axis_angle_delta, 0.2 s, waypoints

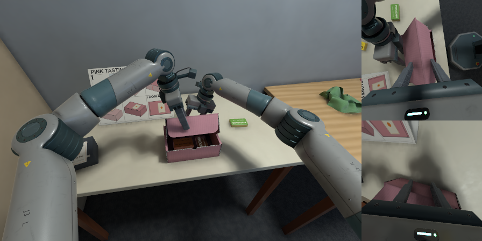R 780 -11 51, 1 37 -93, 0 -93 -37, 60. L 680 27 182, 0 -29 -96, -100 1 0, 60. Base. Camera 207 107 624, 73 -10 -68, -15 -99 -1

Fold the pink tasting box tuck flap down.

right position: 0.0 0.0 0.0; rotation: -0.25 0.96 0.14 0.1
left position: -1.1 0.2 -3.3; rotation: -0.01 -1.00 0.06 8.1; gripper: 6.0
base: 0.0 0.0 0.0
